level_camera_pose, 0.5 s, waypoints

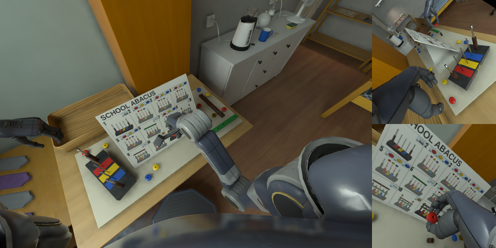R -44 515 285, 0 100 1, -50 -1 87, 22, tips 15 28 124, 24 64 126, 5 65 125, -11 43 56, -22 42 51. L -521 479 222, 0 100 0, -90 0 -45, 46, tips 15 -16 124, 24 -77 125, 6 -77 125, -10 -40 66, -22 -39 60. Base. Head -11 57. Camera 689, 0 84 54, 100 0 0
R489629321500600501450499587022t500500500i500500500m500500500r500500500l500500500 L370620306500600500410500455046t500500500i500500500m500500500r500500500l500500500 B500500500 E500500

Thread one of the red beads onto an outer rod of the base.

R462622308500600500461500592007t502516495i499494498m500491496r500500499l501499500 L370620306500600500411500455046r500501500l500501500 E499500
